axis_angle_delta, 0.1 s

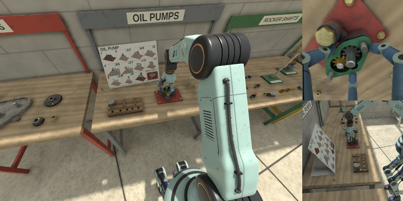R 548 -59 64, 0 0 -100, 99 15 0, 71, tips 0 -44 147, 38 21 147, -38 22 147. Base. Camera 46 191 633, 59 -16 -79, -25 -97 0

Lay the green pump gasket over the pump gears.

position: 0.0 0.0 -0.7; gripper: 5.6; thumb: 0.0 0.4 -0.1; index: -0.1 -0.2 0.0; middle: 0.3 -0.3 -0.1
